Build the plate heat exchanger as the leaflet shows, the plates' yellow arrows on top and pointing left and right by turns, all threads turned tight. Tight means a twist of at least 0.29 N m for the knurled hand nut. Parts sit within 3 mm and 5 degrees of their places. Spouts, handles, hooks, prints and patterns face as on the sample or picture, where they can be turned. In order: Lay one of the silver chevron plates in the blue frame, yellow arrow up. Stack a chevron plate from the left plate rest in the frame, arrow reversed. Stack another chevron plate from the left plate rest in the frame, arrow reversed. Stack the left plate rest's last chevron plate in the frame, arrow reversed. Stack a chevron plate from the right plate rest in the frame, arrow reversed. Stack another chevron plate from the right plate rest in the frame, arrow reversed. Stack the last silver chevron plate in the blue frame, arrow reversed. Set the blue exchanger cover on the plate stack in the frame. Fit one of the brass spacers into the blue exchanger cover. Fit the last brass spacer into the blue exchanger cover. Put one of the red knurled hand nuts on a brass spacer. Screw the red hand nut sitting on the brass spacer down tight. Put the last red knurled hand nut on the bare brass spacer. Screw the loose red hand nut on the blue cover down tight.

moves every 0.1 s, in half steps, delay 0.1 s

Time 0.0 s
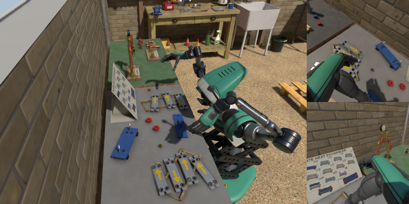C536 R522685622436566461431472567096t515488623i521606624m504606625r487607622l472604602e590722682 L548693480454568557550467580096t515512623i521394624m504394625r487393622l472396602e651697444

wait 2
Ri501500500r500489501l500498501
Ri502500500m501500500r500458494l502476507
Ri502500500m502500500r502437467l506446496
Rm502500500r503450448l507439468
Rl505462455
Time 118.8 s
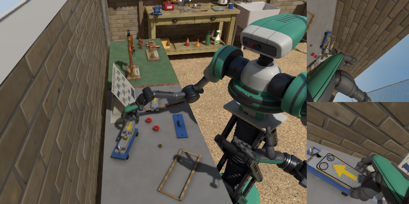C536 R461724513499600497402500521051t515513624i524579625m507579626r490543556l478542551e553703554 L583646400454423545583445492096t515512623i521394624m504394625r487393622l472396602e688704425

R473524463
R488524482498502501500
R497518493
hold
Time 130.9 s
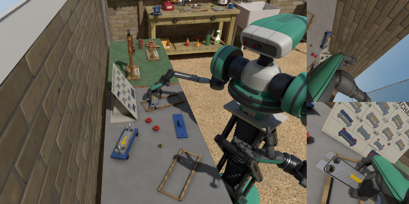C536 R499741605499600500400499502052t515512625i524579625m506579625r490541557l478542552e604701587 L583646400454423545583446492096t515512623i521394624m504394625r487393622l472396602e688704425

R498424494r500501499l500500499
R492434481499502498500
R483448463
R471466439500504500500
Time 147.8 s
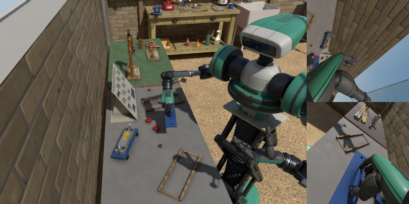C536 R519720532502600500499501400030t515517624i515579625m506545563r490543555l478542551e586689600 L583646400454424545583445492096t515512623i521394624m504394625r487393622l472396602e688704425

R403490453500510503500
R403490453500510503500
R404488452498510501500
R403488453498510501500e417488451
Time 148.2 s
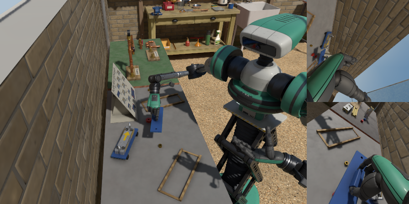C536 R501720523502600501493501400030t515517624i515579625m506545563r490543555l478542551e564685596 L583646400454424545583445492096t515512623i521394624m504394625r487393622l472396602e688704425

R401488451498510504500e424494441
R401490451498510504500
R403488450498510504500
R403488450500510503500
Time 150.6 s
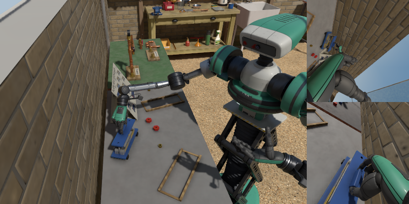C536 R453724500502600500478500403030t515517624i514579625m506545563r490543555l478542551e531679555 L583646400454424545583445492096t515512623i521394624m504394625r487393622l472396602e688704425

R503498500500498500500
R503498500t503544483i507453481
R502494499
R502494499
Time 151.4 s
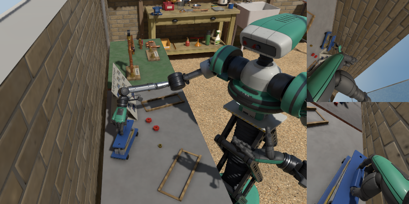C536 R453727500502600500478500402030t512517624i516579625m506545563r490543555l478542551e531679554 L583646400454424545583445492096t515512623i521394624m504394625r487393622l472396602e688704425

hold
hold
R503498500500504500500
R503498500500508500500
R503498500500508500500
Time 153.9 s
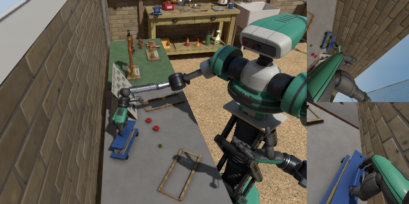C536 R453728500502600500471501404030t515517624i517579625m506545563r490543555l478542551e533681556 L583646400454424545583445492096t515512623i521394624m504394625r487393622l472396602e688704425

hold
hold
hold
R502488499
hold
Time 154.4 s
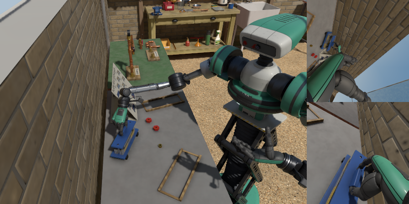C536 R453728500502600500471501404030t515517624i516579625m506545563r490543555l478542551e533681556 L583646400454424545583445492096t515512623i521394624m504394625r487393622l472396602e688704425

hold
hold
R503490500t508545483
R503492500
R503496500
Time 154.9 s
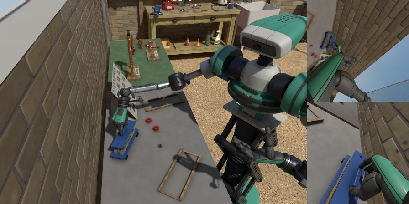C536 R453728500502600500471501404030t516517624i516579625m506545563r490543555l478542551e533681556 L583646400454424545583445492096t515512623i521394624m504394625r487393622l472396602e688704425

R503500500
R502502499
R502502499
R502500499
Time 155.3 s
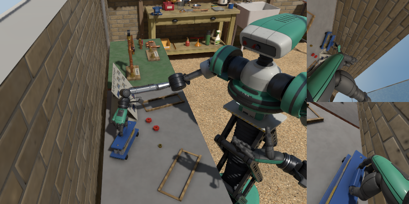C536 R453730500502600500471501404030t517517624i516579625m506545563r490543555l478542551e533681556 L583646400454424545583445492096t515512623i521394624m504394625r487393622l472396602e688704425

R503500500
R503500500
R501502502
R501500502
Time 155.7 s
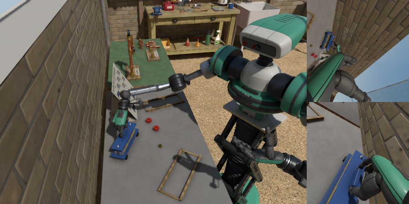C536 R453732500502600500471501404030t517517624i516579625m506545563r490543555l478542551e533681555 L583646400454424545583445492096t515512623i521394624m504394625r487393622l472396602e688704425

R503500500
R502500499
R502502499
R502502499501500502500
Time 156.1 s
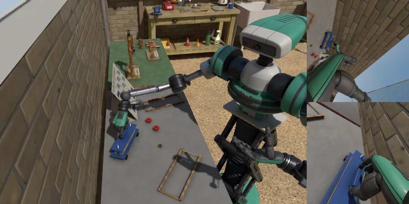C536 R453734500502600500471501404030t517517624i516579625m506545563r490543555l478542551e533682554 L583646400454424545583445492096t515512623i521394624m504394625r487393622l472396602e688704425

R501502502
R501500502
R501500502
hold
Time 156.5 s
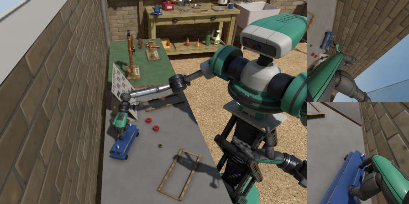C536 R452736500501600500471501404030t517517624i516579625m506545563r490543555l478542551e533682554 L583646400454424545583445492096t515512623i521394624m504394625r487393622l472396602e688704425

hold
R500492500
hold
hold
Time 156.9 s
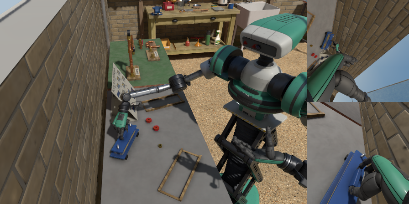C536 R452736500501600501471501404030t517517624i516579625m506545563r490543555l478542551e533682554 L583646400454423545583445492096t515512623i521394624m504394625r487393622l472396602e688704425

hold
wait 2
R503490500t505545483
hold
R500492500
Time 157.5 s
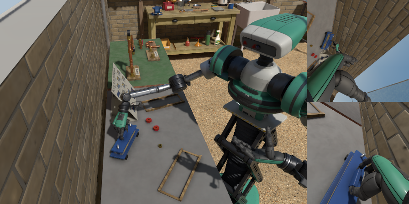C536 R453736500501600501471501404030t517517624i516579625m506545563r490543555l478542551e533682554 L583646400454423545583445492096t515512623i521394624m504394625r487393622l472396602e688704425

hold
R502498499500500500500t504533491i503465490
Rt501510499i500489499
Rt500499500i500501500
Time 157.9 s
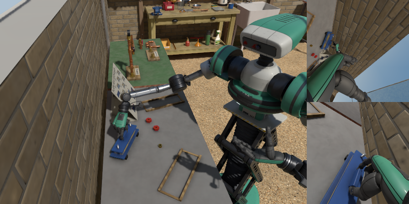C536 R452736500501600500471501404030t517516624i516579625m506545563r490543555l478542551e533682554 L583646400454423545583445492096t515512623i521394624m504394625r487393622l472396602e688704425

R501498502i500502500
Rt500499500i500502500
Rt500499500i500502500
Rt500494499i500506500m500499502r500499502l500499501
Rt499490500i499510500m500499506r500498504l500498504
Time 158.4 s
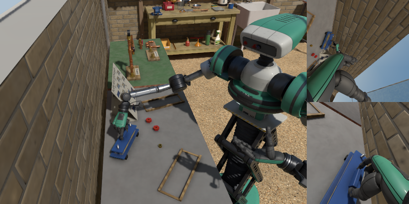C536 R452736500501600500471501404035t517514625i516582626m506545563r490543555l478542551e533682554 L583646400454423545583446492096t515512623i521394624m504394625r487393622l472396602e688704425

Rt499493500i499507500m500499508r500498507l501497504
Rt499497500i499502500m500499507r500500505l501499505
Rt499501500i499497500m500500505r500500503
Ri500496500m500500503r500500502l500500503
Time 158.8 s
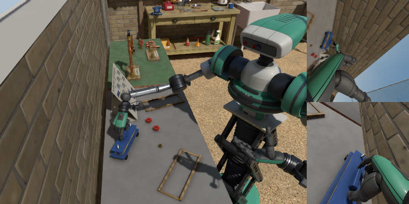C536 R453736500501600501471501404047t516505624i515590626m506543570r490541561l478539555e533682554 L583646400454423545583446492096t515512623i521394624m504394625r487393622l472396602e688704425

Rm500501502r500500502
Ri500499500r500500502l500500502
hold
Rr500499501
R500498500r500499501
R500492500
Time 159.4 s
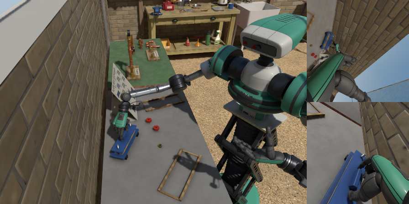C536 R453736500502600501471501404044t515506624i515587626m506544574r490541565l478539559e533682554 L583646400454423545583446492096t515512623i521394624m504394625r487393622l472396602e688704425

R500480500
R503464500
R510454500500496503500
R527452499502486509500
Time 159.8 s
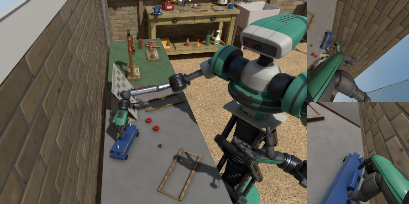C536 R453732500501600501471501404044t515506624i515587626m506544574r490540566l478539559e533682555 L583646400454423545583446492096t515512623i521394624m504394625r487393622l472396602e688704425

R549460497503476516500
R573476495503464523500
R592490493501454527500
R605500492500448531500
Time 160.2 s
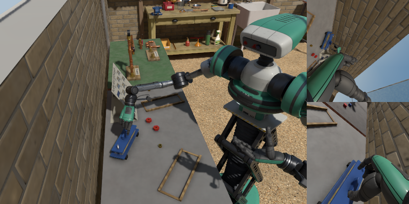C536 R464724499487599501491500400044t515506624i515587626m506544574r490540566l478539559e537684565 L583646400454423545583446492096t515512623i521394624m504394625r487393622l472396602e688704425

R610504493495446532500
R611506495492446532500
R609508494491446530500
R604512495488448530500
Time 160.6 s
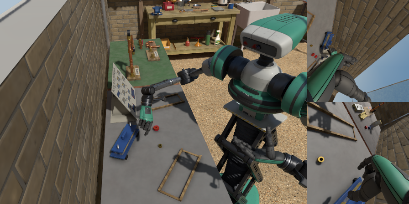C536 R483724497468594491524499403044t515506624i515587626m506544574r490540566l478539559e549686581 L583646400454423545584446492096t515512623i521394624m504394625r487393622l472396602e688704425

R594518496487452529500
R576526498486462521500
R554536500490472513500
R530546499495484507500
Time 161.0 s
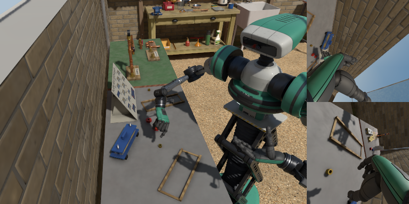C536 R503728496456584469556499417044t515506624i515587626m506544574r490540566l478539559e561687592 L584646400454423545584446492096t515512623i521394624m504394625r487393622l472396602e688704425

R514556499498492504500
R503560500
R501560502
R500552500
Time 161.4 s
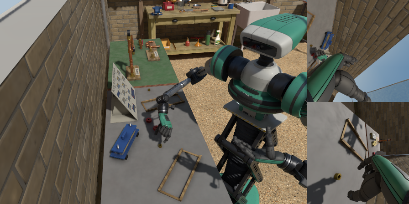C536 R506738496455582465561499421044t515506624i515587626m506544574r490540566l478539559e565691591 L583646400454423545583446492096t515512623i521394624m504394625r487393622l472396602e688704425

R500544500
R498532501
R500520500
R500508500
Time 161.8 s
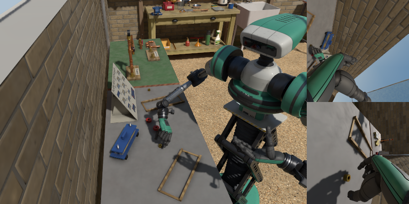C536 R506748496455582465561499421044t515506624i515587626m506544574r490540566l478539559e567694589 L583646400454423545583446492096t515512623i521394624m504394625r487393622l472396602e688704425

hold
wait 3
R498502501
hold
R498502501
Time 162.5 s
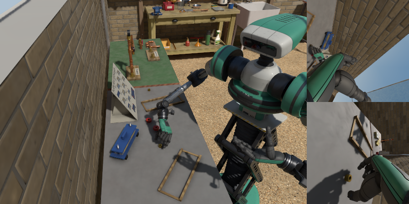C536 R506749496455582465561500421044t515506624i515587626m506544574r490540566l478539559e567694589 L583646400454423545583446492096t515512623i521394624m504394625r487393622l472396602e688704425

hold
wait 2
R500502500t500504500i500496500
R500506500t500510500i500491500
R500512500t500511500i500489500
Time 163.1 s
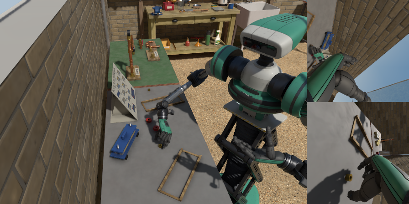C536 R506749496455582465561499421043t515507624i515586626m506544574r490540566l478539559e567694588 L583646400454423545583446492096t515512623i521394624m504394625r487393622l472396602e688704425

R500516500t500510500i500494500
R502520499t500510499i501489499m500500499
R502518499t500498500i500497500m500500501
R501514502t501500500m500500501
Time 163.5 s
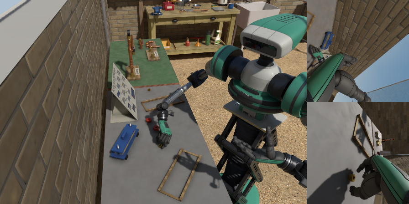C536 R506752496455582465561499421027t515518624i515576626m506544574r490540566l478539559e567695587 L583646400454423545583446492096t515512623i521394624m504394625r487393622l472396602e688704425

R501508502t500499500
hold
hold
hold
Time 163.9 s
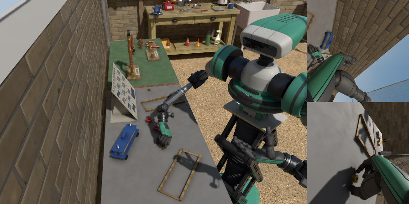C536 R506754496455582465561499421024t515520624i515574626m506544575r490540566l478539559e568696587 L583646400454423545583446492096t515512623i521394624m504394625r487393622l472396602e688704425

Rt500505500i500494499
hold
Ri500494500
Rt500504500i500496500
Ri500496500
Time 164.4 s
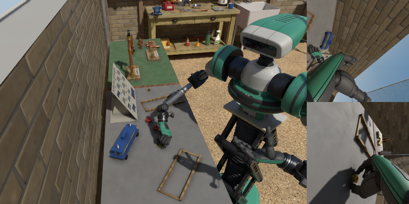C536 R506754496455582465561499421016t515525624i515568625m506544575r490540566l478539559e568696587 L583646400454423545583446492096t515512623i521394624m504394625r487393622l472396602e688704425

Rt500503500i500495500
Rt500504500
Rt500504500i500496500
Rt500504500i501495500
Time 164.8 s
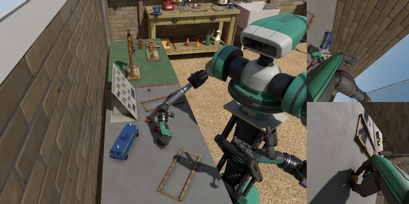C536 R506754496455582465561499421011t515528624i515563625m506544575r490540566l478539559e568696587 L583646400454423545583446492096t515512623i521394624m504394625r487393622l472396602e688704425

Rt500502499i501496499
Rt500508498i501491497m500500498r500500499l501500499
Rt501514496i502486495m500500497r500500497l501500497
Rt501516495i502486495m500500497
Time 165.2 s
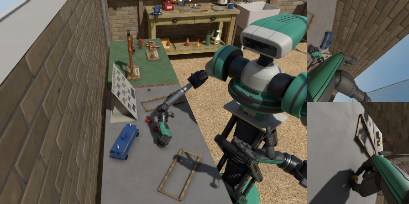C536 R506754496455582465561499421009t515529624i516561625m506544574r490540565l479539559e568696587 L583646400454423545583446492096t515512623i521394624m504394625r487393622l472396602e688704425

Rt501516495i502486495m500500497r500500497
Rm500500497r500500497l501500498
Rm500500497l501501498
Rm500500497r500500497l500500498
R500496500m500500497l500500498
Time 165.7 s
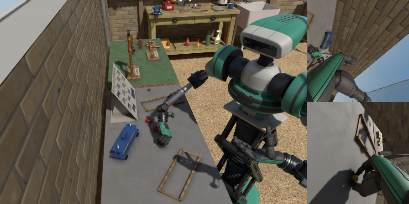C536 R506754496455582465561499421007t515530624i515561625m507544569r490540561l479540555e568696587 L583646400454423545583446492096t515512623i521394624m504394625r487393622l472396602e688704425

R500488500m500500497r500501497l500500498
R500472500
R500456500m500500497l500501498
R500442500r499501499
